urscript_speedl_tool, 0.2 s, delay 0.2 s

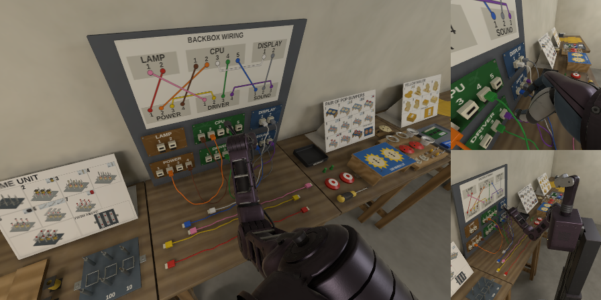R 66 490 579, -32 72 62, 89 1 46, 17, tips 12 18 104, 13 60 105, 6 36 62, -8 34 55, -18 33 50. Base. Head -40 43. Camera 1628, 0 68 73, 100 0 0

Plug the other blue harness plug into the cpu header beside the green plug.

speedl(in_tool([-0.107, -0.014, -0.097, 0.40, 0.05, -0.40]), a=5)
rq_move(200)
set_thumb([0.000, 0.000, 0.000])
set_index([0.000, 0.000, 0.000])
set_middle([0.000, 0.000, 0.000])
set_ring([0.000, 0.000, 0.000])
set_little([0.000, 0.000, 0.000])
set_base([0.000, 0.000, 0.00])
set_head([0.00, 0.00])
